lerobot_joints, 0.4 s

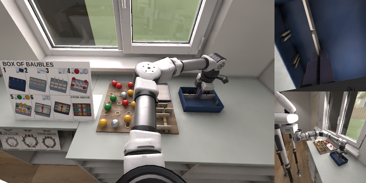R joints -20 97 97 75 82 85 21, 824 -187 35, 0 0 -100, -97 -24 0, 2. Torso joints 546. Base. Head 16 45. Camera 248 22 560, 68 20 -71, 28 -96 0
{"j1.pos": -19.5, "j2.pos": 97.0, "j3.pos": 97.3, "j4.pos": 75.4, "j5.pos": 81.5, "j6.pos": 84.7, "j7.pos": 20.8, "grip.pos": 2, "t1.pos": 546.3, "forward.pos": 0.0, "left.pos": 0.0, "turn_left.pos": 0.0, "pan.pos": 16.0, "tilt.pos": 45.0}

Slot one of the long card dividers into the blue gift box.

{"j1.pos": -19.5, "j2.pos": 97.0, "j3.pos": 97.3, "j4.pos": 75.4, "j5.pos": 81.5, "j6.pos": 84.7, "j7.pos": 20.9, "grip.pos": 14, "t1.pos": 546.3, "forward.pos": -0.1, "left.pos": 0.0, "turn_left.pos": 0.0, "pan.pos": 16.0, "tilt.pos": 45.0}
